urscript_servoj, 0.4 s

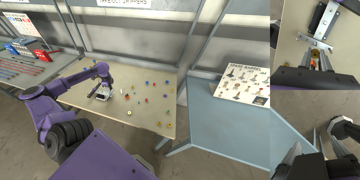R joints 145 106 53 126 32 143 -108, 351 -430 222, 0 0 -100, -97 25 0, 94. L joints 132 97 44 107 -62 -106 -15, 407 494 119, 0 0 -100, 87 49 0, 25. Torso joints 734. Base. Head 34 48. Camera 115 44 668, 55 37 -75, 56 -83 0
servoj([2.5265, 1.8485, 0.9172, 2.1929, 0.5603, 2.4983, -1.8841]) # right
rq_move(0) # right
servoj([2.3052, 1.6949, 0.7730, 1.8696, -1.0812, -1.8484, -0.2576]) # left
rq_move(187) # left
set_torso([0.734])
set_base([0.000, 0.000, 0.0000])
set_head([0.5971, 0.8441])

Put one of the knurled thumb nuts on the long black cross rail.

servoj([2.3079, 1.8178, 0.8947, 1.6595, -1.0727, -1.9987, -0.1374]) # left
rq_move(214) # left
set_base([0.000, 0.000, -0.0003])
